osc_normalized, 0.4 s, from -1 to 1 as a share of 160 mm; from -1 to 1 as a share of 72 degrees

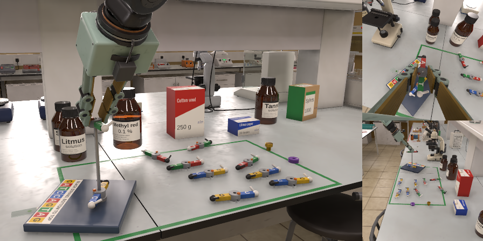R 960 -405 1132, 11 -65 -75, -99 -16 0, 29. Base. Camera 1090 321 1296, -41 -88 -24, -91 42 1

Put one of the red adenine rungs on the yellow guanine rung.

[0.000, 0.002, -0.034, 0.000, 0.000, 0.000, 1.00, 0.000, 0.000, 0.000]
